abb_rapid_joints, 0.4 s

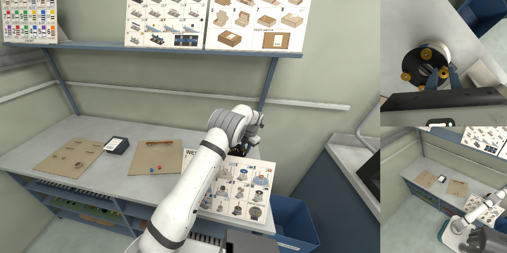R joints 115 52 66 0 62 -164, -233 -616 160, 0 0 -100, -76 65 0, 24. Torso joints 592. Base. Head -77 36. Camera -58 64 780, 18 -79 -59, -98 -22 0
MoveAbsJ [115.3,51.6,66.1,-0.2,62.5,-164.4], vmax, fine, tool0;
g_MoveTo 24.3;
Set_torso [592.5];
Set_base [0.0,0.0,0.0];
Set_head [-77.3,35.8];

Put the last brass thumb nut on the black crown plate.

MoveAbsJ [115.3,52.1,66.4,-0.2,61.6,-164.4], vmax, fine, tool0;
g_MoveTo 13.9;
Set_base [-0.1,0.0,0.0];
